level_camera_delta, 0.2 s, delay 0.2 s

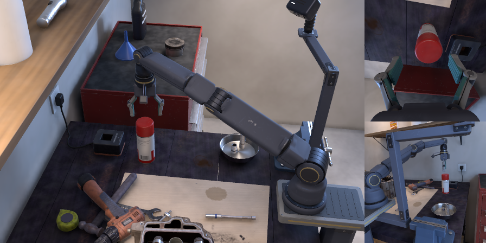R -115 923 1257, 0 100 0, -100 0 -6, 84. Camera 2000, 1 61 80, 100 -1 0

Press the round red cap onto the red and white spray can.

R521476487500500500512
